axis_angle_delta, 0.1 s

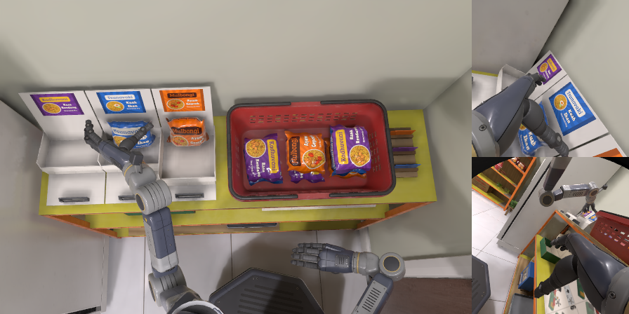R 288 -48 727, -3 50 -87, -6 87 50, 96, tips 15 -12 123, 21 106 124, 4 106 125, -13 107 122, -28 104 102. L 514 533 1011, 92 17 -34, 18 -98 0, 96, tips 15 31 112, 21 -124 112, 4 -124 114, -13 -125 109, -29 -121 88. Base. Camera 207 163 2061, 26 5 -96, 21 -98 0

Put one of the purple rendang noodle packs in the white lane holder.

right position: 0.0 0.0 0.0; thumb: 0.0 0.0 0.0; index: 0.0 0.0 0.0; ring: 0.0 0.0 0.0
left position: 0.2 -3.5 1.6; rotation: 0.30 0.68 -0.67 6.7; thumb: 0.0 0.0 0.0; index: 0.0 0.0 -0.1; middle: 0.0 0.0 0.0; ring: 0.0 0.0 0.0; little: 0.1 0.0 0.0
base: 0.0 0.0 0.0
